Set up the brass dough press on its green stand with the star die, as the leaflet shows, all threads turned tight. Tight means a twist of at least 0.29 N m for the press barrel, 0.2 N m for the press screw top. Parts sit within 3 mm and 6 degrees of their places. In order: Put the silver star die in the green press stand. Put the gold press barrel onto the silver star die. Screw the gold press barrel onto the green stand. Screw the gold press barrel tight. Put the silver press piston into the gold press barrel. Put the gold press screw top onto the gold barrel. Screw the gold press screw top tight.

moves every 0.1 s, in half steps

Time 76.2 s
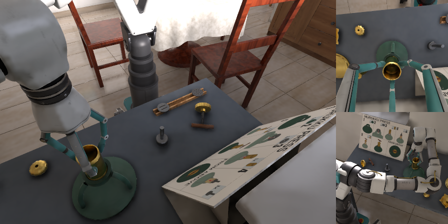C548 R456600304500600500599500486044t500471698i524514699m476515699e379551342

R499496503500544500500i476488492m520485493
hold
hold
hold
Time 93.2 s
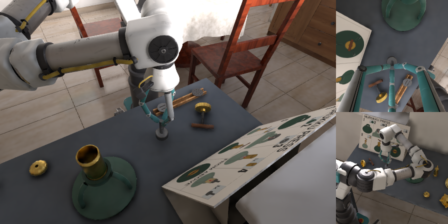C548 R496611342500600500456500590009t500488699i510506699m493504699e410552330

R458384462500464500500t500515494i481487491m519489491e456420500
R445390448500462500500t500516494i480487491m519488491e438414509
R434402438500462500500e429424517
R429412431500462500500e427444523
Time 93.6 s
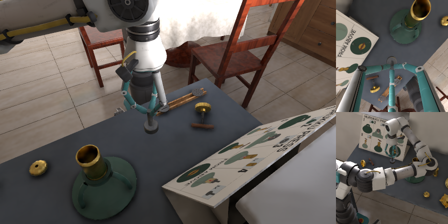C548 R487590333500600500435500576008t500489699i510506699m493504699e401537331

R423420428500464500500e435458526
R421426424499464503500e434456528
R418430423498464501500e441458529
R418432421498462501500
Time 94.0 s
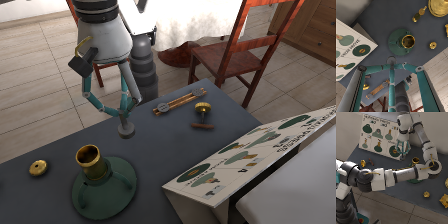C548 R473577320500600500420500560008t500489699i510506699m493504699e389529335

R418438421498464501500
R422450426498466501500e457474526
R438478442499470503500e467484519
R458504462499476503500e473492517
